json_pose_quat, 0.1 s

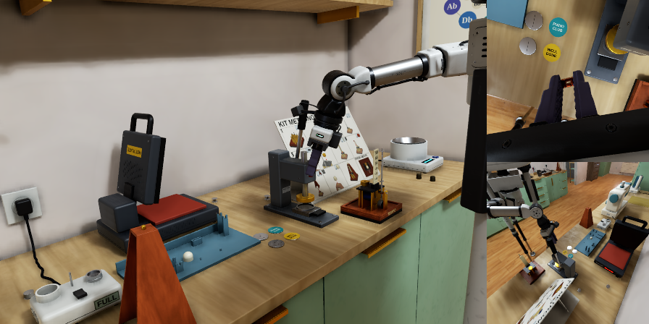R 633 181 176, 19 26 -95, 82 -57 1, 15. Camera -248 562 446, 95 -22 -24, -24 -97 -7
{"arm": {"position": [0.633, 0.181, 0.176], "rotation": [0.070, -0.874, -0.459, -0.146], "gripper": 0.015}}

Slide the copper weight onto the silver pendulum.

{"arm": {"position": [0.640, 0.122, 0.193], "rotation": [0.062, -0.899, -0.405, -0.154], "gripper": 0.000}}
